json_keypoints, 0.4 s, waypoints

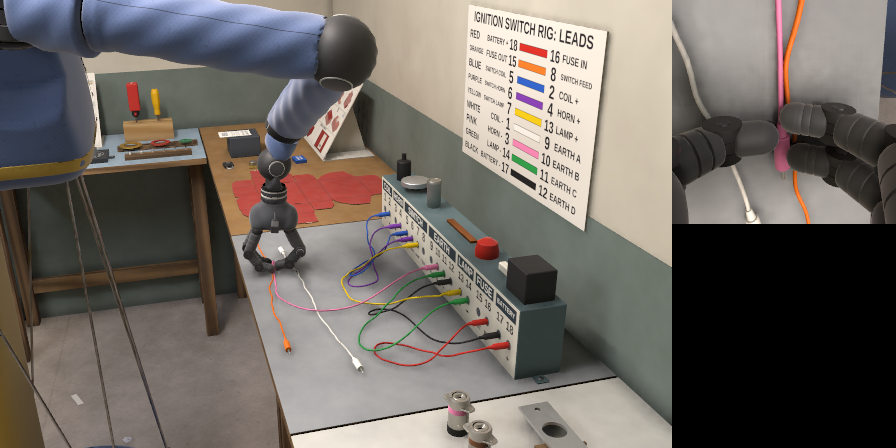R 532 -33 5, -6 5 -100, -97 21 7, 2, tips 0 -15 159, 15 6 160, -15 13 160. Base. Camera 274 -1563 737, 24 89 -37, 96 -27 -2
{"arm": {"points": [539.5, -39.0, 125.1, 543.3, -35.8, 4.6, 521.4, -31.0, 6.2], "thumb": [0.0, -15.3, 158.6], "index": [15.2, 6.4, 159.7], "middle": [-15.2, 13.1, 160.0]}, "base": [0.0, 0.0, 0.000]}

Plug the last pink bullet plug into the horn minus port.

{"arm": {"points": [569.9, -30.4, 186.0, 575.5, -27.3, 65.7, 557.1, -19.5, 66.7], "thumb": [0.0, -11.4, 157.1], "index": [15.2, 3.6, 158.8], "middle": [-15.2, 9.1, 158.3]}, "base": [0.1, 0.0, 0.000]}
